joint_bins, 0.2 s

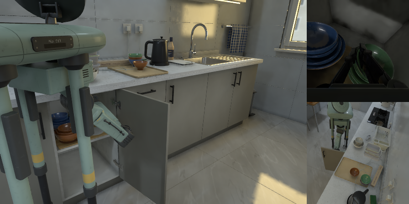R joints 26 41 -81 110 -135 51 -18, 659 448 567, 26 82 -50, 96 -16 24, 9. Torso joints 434. Base. Camera -393 -631 1150, 86 39 -34, 42 -91 2

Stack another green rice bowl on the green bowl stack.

128 128 128 128 128 128 128 51 128 128 128 128
